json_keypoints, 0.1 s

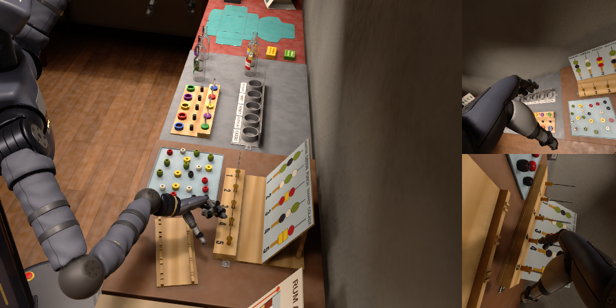R 536 -297 936, 58 -58 -57, 73 68 5, 96, tips 15 -11 123, 22 103 125, 5 97 126, -10 40 66, -22 40 59. L 491 54 1453, 0 0 -100, -100 0 0, 96, tips 15 12 123, 21 -106 124, 4 -106 125, -13 -107 122, -28 -104 102. Base. Camera 195 -1145 1977, 31 71 -64, 94 -33 9
{"right": {"points": [466.9, -226.6, 1004.9, 493.6, -335.7, 933.3, 578.7, -257.5, 939.4], "thumb": [15.4, -11.1, 123.1], "index": [22.3, 102.6, 125.3], "middle": [5.3, 96.6, 126.1], "ring": [-10.2, 40.1, 66.0], "little": [-21.8, 39.5, 59.0]}, "left": {"points": [490.9, 54.0, 1572.9, 432.8, 53.9, 1453.0, 548.8, 53.9, 1452.9], "thumb": [15.0, 12.0, 123.1], "index": [21.1, -105.6, 124.2], "middle": [4.0, -106.2, 125.3], "ring": [-12.5, -106.9, 121.5], "little": [-28.1, -104.4, 102.2]}, "base": [0.0, 0.0, 0.000]}

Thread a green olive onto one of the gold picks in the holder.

{"right": {"points": [466.8, -226.6, 1004.9, 493.5, -335.8, 933.3, 578.8, -257.4, 939.4], "thumb": [15.5, -12.5, 122.6], "index": [23.9, 105.6, 124.3], "middle": [6.4, 106.0, 125.0], "ring": [-10.3, 40.0, 66.1], "little": [-21.0, 39.7, 58.5]}, "left": {"points": [491.0, 53.9, 1572.9, 432.9, 53.8, 1452.9, 548.9, 53.9, 1452.9]}, "base": [-0.1, 0.0, 0.000]}
